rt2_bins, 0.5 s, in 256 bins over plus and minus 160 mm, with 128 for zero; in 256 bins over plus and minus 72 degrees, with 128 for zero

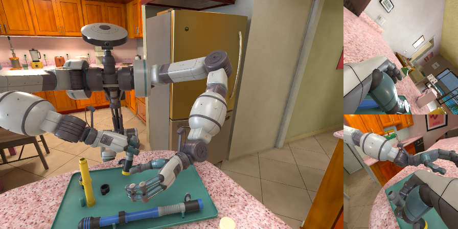R 499 123 152, -58 48 -65, 65 76 -2, 20, tips 22 37 153, 29 77 154, 6 79 154. L 723 133 166, -10 -97 -20, -99 10 1, 63, tips 22 -16 153, 30 -99 154, 6 -100 154. Camera 1204 165 585, -91 17 -38, 17 98 2

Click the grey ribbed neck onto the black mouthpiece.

0 140 155 128 154 150 86 244 128 128 128 128 128 128 128 128 128 128 128 128 128 128 128 118 128 128 128 128 128 128 128 128 128
